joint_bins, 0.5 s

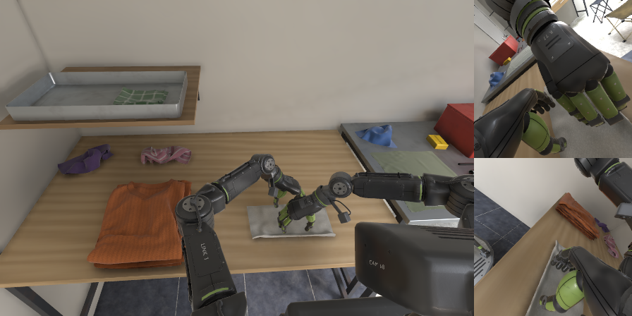R joints 97 31 -109 98 116 -41 -35, 442 -11 41, -1 1 -100, 2 100 1, 63, tips 15 8 124, 21 86 125, 4 86 125, -13 86 122, -28 88 109. L joints 83 19 -89 66 113 -60 -50, 548 -5 41, 0 -1 -100, -2 100 -1, 63, tips 15 -8 124, 21 -86 125, 4 -86 125, -13 -87 122, -28 -88 109. Torso joints 334. Base. Camera -46 231 777, 76 -6 -65, -6 -100 1

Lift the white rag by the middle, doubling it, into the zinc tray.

116 124 127 122 122 132 122 169 128 128 128 128 128 128 128 128 128 128 128 128 128 128 128 118 124 128 120 124 131 120 169 128 128 128 128 128 128 128 128 128 128 128 128 128 128 128 128 128 128 128
